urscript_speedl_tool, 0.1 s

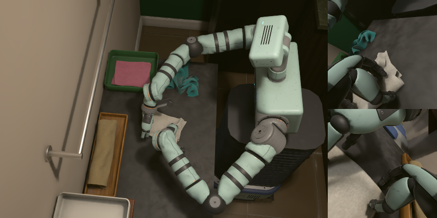R -50 1446 644, -6 100 -1, -27 -2 -96, 32, tips 12 17 104, 18 62 105, 3 62 105. L 57 1448 619, 0 100 -1, -27 -1 -96, 35, tips 13 -16 104, 18 -63 105, 4 -63 105. Base. Camera 1471, 1 89 46, 100 -2 0

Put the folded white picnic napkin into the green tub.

speedl(in_tool([0.001, 0.003, 0.035, 0.00, 0.00, 0.00]), a=5) # right
rq_move(152) # right
set_thumb([0.000, 0.000, 0.000]) # right
set_index([0.000, 0.000, 0.000]) # right
set_middle([0.000, 0.000, 0.000]) # right
speedl(in_tool([0.002, -0.002, 0.030, 0.00, 0.00, 0.00]), a=5) # left
rq_move(145) # left
set_thumb([0.000, 0.000, 0.000]) # left
set_index([0.000, 0.000, 0.000]) # left
set_middle([0.000, 0.000, 0.000]) # left
set_base([0.000, 0.000, 0.00])
